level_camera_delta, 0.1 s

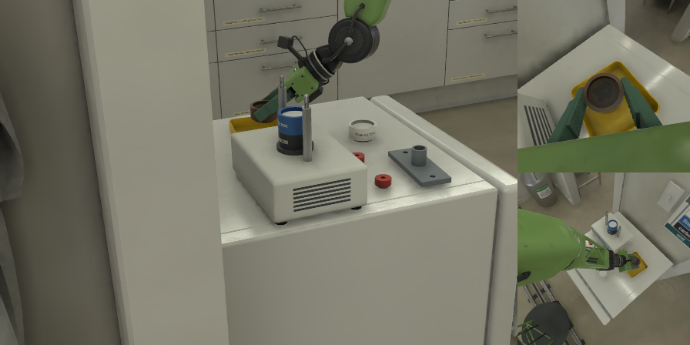R -20 562 1522, -78 62 12, 16 0 99, 56. Base. Camera 627, -2 42 91, 100 4 0

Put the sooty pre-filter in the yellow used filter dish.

R500507501500501500491 B500500500
